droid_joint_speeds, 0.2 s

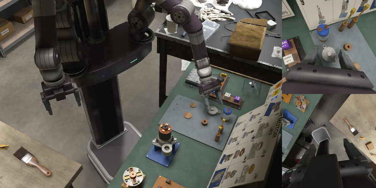R joints 33 0 2 129 0 49 -17, 284 -332 354, 0 0 -100, -26 -97 0, 94. L joints 29 20 88 54 -61 -26 -154, 468 320 55, 60 -10 -79, -17 -99 0, 67. Torso joints 846. Base. Camera 1002 -486 1119, -56 39 -73, 60 80 -4

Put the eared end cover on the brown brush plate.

[0.00, 0.00, 0.00, 0.00, 0.00, 0.00, 0.00, 0.00, 0.00, 0.02, 0.01, -0.03, 0.00, 0.00, 0.00, 0.29, 0.001, 0.000, 0.000, 0.00]
